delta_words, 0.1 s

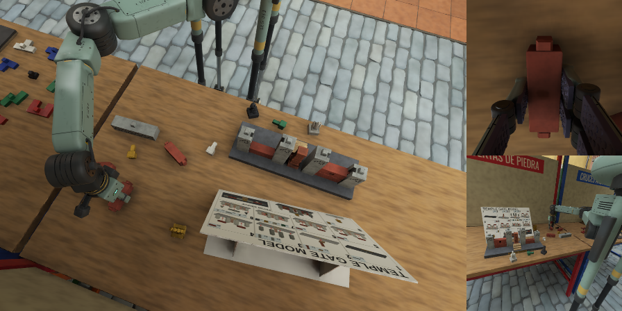R -301 727 153, 0 100 0, -91 0 41, 28. Base. Camera 761, 4 93 36, 100 -5 0

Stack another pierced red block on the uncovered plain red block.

R right 39 up 26 away 14 ccw 9 close 10 B500500500
